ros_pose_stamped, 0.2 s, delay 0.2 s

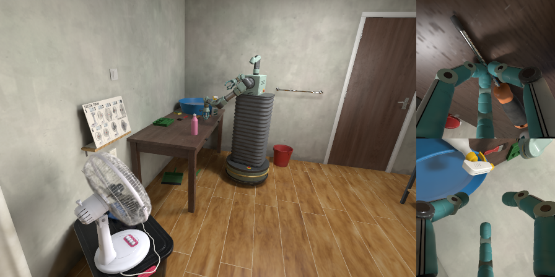R 460 -228 1104, 57 61 -55, 11 61 79, 51, tips 0 -34 147, 29 17 147, -29 17 147. L 556 146 734, 0 0 -100, 100 8 0, 0, tips 0 12 145, 5 -3 143, -4 -3 145. Base. Camera -701 2424 1443, 44 -83 -35, -87 -48 4
right_pose: {position: {x: 0.4597, y: -0.2279, z: 1.1044}, orientation: {x: 0.179, y: 0.863, z: 0.404, w: 0.245}}
right_gripper: {position: 0.0515}
right_thumb: {thumb_x: 0.0000, thumb_y: -0.0339, thumb_z: 0.1465}
right_index: {index_x: 0.0292, index_y: 0.0166, index_z: 0.1467}
right_middle: {middle_x: -0.0292, middle_y: 0.0168, middle_z: 0.1469}
left_pose: {position: {x: 0.5559, y: 0.1456, z: 0.7339}, orientation: {x: -0.676, y: -0.736, z: 0.000, w: 0.002}}
left_gripper: {position: 0.0000}
left_thumb: {thumb_x: 0.0000, thumb_y: 0.0119, thumb_z: 0.1455}
left_index: {index_x: 0.0053, index_y: -0.0034, index_z: 0.1434}
left_middle: {middle_x: -0.0040, middle_y: -0.0034, middle_z: 0.1451}
base: {forward: 0.0000, left: 0.0000, turn_left: 0.000}

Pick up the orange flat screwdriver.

right_gripper: {position: 0.0522}
right_thumb: {thumb_x: 0.0000, thumb_y: -0.0342, thumb_z: 0.1469}
right_index: {index_x: 0.0296, index_y: 0.0167, index_z: 0.1468}
right_middle: {middle_x: -0.0296, middle_y: 0.0169, middle_z: 0.1470}
left_pose: {position: {x: 0.5559, y: 0.1455, z: 0.7642}, orientation: {x: -0.677, y: -0.736, z: 0.000, w: 0.002}}
left_gripper: {position: 0.0397}
left_thumb: {thumb_x: 0.0000, thumb_y: -0.0190, thumb_z: 0.1230}
left_index: {index_x: -0.0267, index_y: 0.0156, index_z: 0.1114}
left_middle: {middle_x: 0.0295, middle_y: 0.0171, middle_z: 0.1079}
base: {forward: 0.0000, left: -0.0001, turn_left: 0.000}
